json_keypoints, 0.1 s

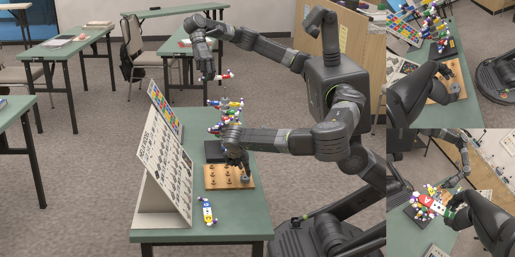R 526 -84 325, -3 -1 -100, -30 95 0, 21, tips 15 29 124, 24 64 125, 6 64 125, -10 43 56, -22 42 51. L 403 231 70, -30 -8 -95, -25 97 0, 44, tips 15 -18 124, 24 -76 125, 6 -77 125, -10 -40 66, -22 -39 60. Base. Camera 553 1537 821, 2 -91 -41, -100 -1 -3
{"right": {"points": [529.1, -82.8, 444.7, 531.9, -103.1, 324.7, 519.6, -64.5, 324.7], "thumb": [15.3, 28.8, 124.1], "index": [24.3, 64.3, 125.4], "middle": [5.9, 64.5, 125.0], "ring": [-10.0, 42.9, 55.9], "little": [-22.0, 41.8, 51.0]}, "left": {"points": [439.2, 239.6, 183.7, 395.3, 261.5, 69.6, 411.2, 199.6, 69.6], "thumb": [15.0, -17.6, 124.3], "index": [24.1, -76.1, 124.9], "middle": [6.3, -76.9, 125.1], "ring": [-10.2, -40.2, 65.9], "little": [-21.7, -38.7, 59.8]}, "base": [0.0, 0.0, 0.000]}

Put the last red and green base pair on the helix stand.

{"right": {"points": [518.8, -62.1, 453.7, 519.7, -75.4, 333.7, 510.8, -51.4, 333.8], "thumb": [17.7, 49.6, 117.6], "index": [22.6, 53.4, 122.2], "middle": [6.0, 54.8, 121.5], "ring": [-10.3, 42.3, 56.1], "little": [-21.3, 41.0, 51.7]}, "left": {"points": [439.3, 239.2, 184.0, 395.4, 261.3, 69.9, 411.3, 199.1, 69.8], "thumb": [15.1, -16.9, 124.3], "index": [24.2, -76.1, 124.9], "middle": [6.2, -77.0, 125.8], "ring": [-10.3, -40.3, 65.6], "little": [-21.5, -38.7, 59.8]}, "base": [0.2, -0.1, 0.000]}
